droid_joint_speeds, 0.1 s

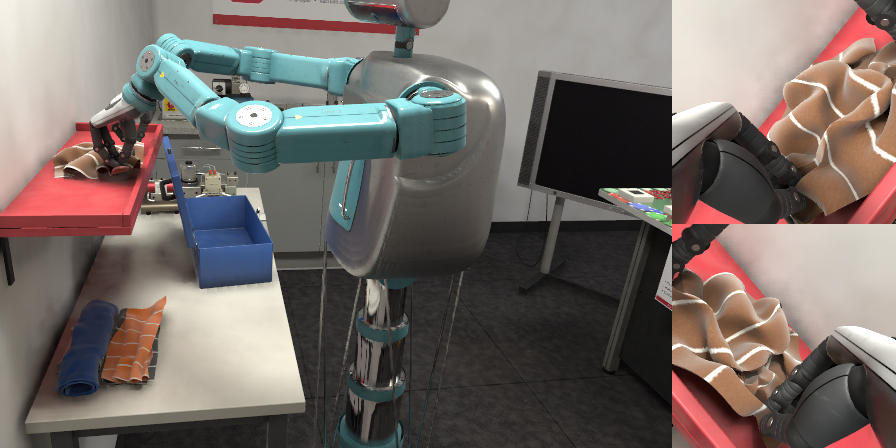R joints 90 43 -81 91 66 -68 40, 575 -209 421, 2 1 -100, 98 18 2, 0, tips 15 33 124, 20 46 124, 6 47 125. L joints 82 0 -66 65 44 -80 44, 587 -40 420, 2 -1 -100, -97 23 -2, 0, tips 14 -34 124, 22 -45 124, 6 -41 122. Torso joints 530. Base. Camera 405 1156 768, -21 -90 -37, -98 20 6

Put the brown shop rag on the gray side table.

[0.14, -0.02, 0.09, 0.08, -0.04, -0.16, 0.16, 1.00, 0.000, 0.000, 0.000, 0.000, 0.000, 0.000, 0.000, 0.000, 0.000, 0.08, 0.24, 0.10, 0.35, 0.00, -0.16, 0.05, 1.00, 0.000, 0.000, 0.000, 0.000, 0.000, 0.000, 0.000, 0.000, 0.000, 0.000, 0.000, 0.000, 0.00]
